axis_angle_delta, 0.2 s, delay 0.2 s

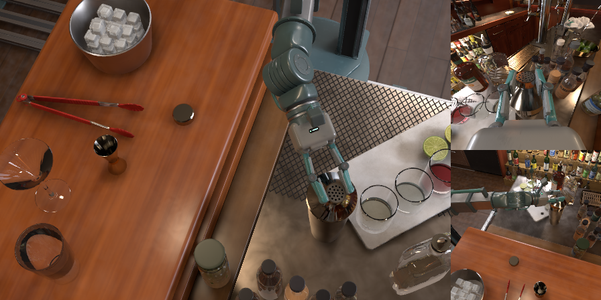R 837 252 228, 74 60 -29, 63 -78 0, 35. Base. Camera 1272 289 1296, -38 -21 -90, -33 94 -8

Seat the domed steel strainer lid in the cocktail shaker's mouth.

position: -0.8 -0.5 -0.5; rotation: 0.62 -0.78 0.03 9.7; gripper: 0.0
base: 0.0 0.0 0.0
